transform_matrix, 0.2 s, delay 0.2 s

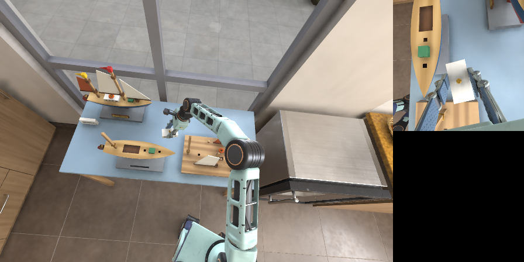R 441 489 148, -23 34 -91, 83 56 0, 45. Base. Camera 102 232 1076, 41 12 -91, 45 -89 8
matrix: -0.511 0.827 -0.234 0.441 0.753 0.562 0.343 0.489 0.415 -0.001 -0.910 0.148; gripper: 0.045
base: 0.000 0.000 0.000

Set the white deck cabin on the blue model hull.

matrix: -0.450 0.869 -0.205 0.376 0.793 0.494 0.357 0.555 0.411 -0.002 -0.911 0.172; gripper: 0.035
